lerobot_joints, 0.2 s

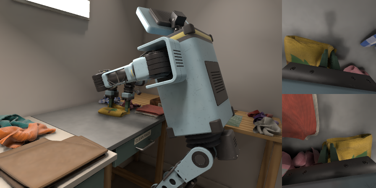R joints 99 20 -95 104 76 -80 70, 419 -24 840, -2 7 -100, -25 96 7, 9. L joints 94 5 -80 67 68 -93 -104, 539 7 840, -2 7 -100, 26 -96 -7, 9. Torso joints 435. Base. Camera -325 909 1192, 55 -81 -19, -82 -57 7
{"right_j1.pos": 99.1, "right_j2.pos": 20.4, "right_j3.pos": -94.6, "right_j4.pos": 103.6, "right_j5.pos": 76.4, "right_j6.pos": -80.1, "right_j7.pos": 69.7, "right_grip.pos": 8, "left_j1.pos": 93.6, "left_j2.pos": 4.5, "left_j3.pos": -80.2, "left_j4.pos": 67.2, "left_j5.pos": 67.8, "left_j6.pos": -93.3, "left_j7.pos": -103.6, "left_grip.pos": 8, "t1.pos": 434.8, "forward.pos": 0.0, "left.pos": 0.0, "turn_left.pos": 0.0}

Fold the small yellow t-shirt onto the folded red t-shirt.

{"right_j1.pos": 98.9, "right_j2.pos": 20.4, "right_j3.pos": -94.8, "right_j4.pos": 103.1, "right_j5.pos": 76.5, "right_j6.pos": -80.1, "right_j7.pos": 69.4, "right_grip.pos": 6, "left_j1.pos": 93.4, "left_j2.pos": 4.5, "left_j3.pos": -80.4, "left_j4.pos": 66.8, "left_j5.pos": 67.6, "left_j6.pos": -93.0, "left_j7.pos": -103.8, "left_grip.pos": 6, "t1.pos": 434.4, "forward.pos": 0.0, "left.pos": 0.1, "turn_left.pos": 0.0}
